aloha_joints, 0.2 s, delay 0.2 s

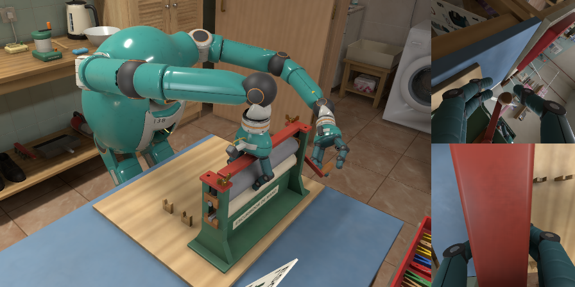R joints 124 44 -92 41 -71 95 23, 666 -208 157, -1 0 -100, -100 0 1, 22, tips 0 -20 144, 12 19 146, -12 19 146. L joints 90 56 -71 68 -35 24 -23, 743 103 75, 55 -75 -37, 70 18 69, 34, tips 0 26 146, 12 -25 147, -12 -25 147. Torso joints 408. Base. Camera 1033 -766 671, -55 65 -53, 75 66 3
[1.577, 0.976, -1.235, 1.180, -0.613, 0.417, -0.405, 0.27, 0.000, 0.026, 0.146, 0.012, -0.025, 0.147, -0.012, -0.025, 0.147, 2.171, 0.770, -1.604, 0.717, -1.232, 1.657, 0.405, 0.18, 0.000, -0.020, 0.144, 0.012, 0.019, 0.146, -0.012, 0.019, 0.146, 0.408, 0.000, 0.000, 0.000]

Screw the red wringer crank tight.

[1.698, 0.931, -1.254, 1.033, -0.619, 0.525, -0.349, 0.27, 0.000, 0.026, 0.146, 0.012, -0.025, 0.147, -0.012, -0.025, 0.147, 2.171, 0.776, -1.604, 0.728, -1.233, 1.652, 0.410, 0.05, 0.000, -0.009, 0.141, 0.012, 0.012, 0.144, -0.012, 0.012, 0.144, 0.408, 0.000, 0.000, 0.000]
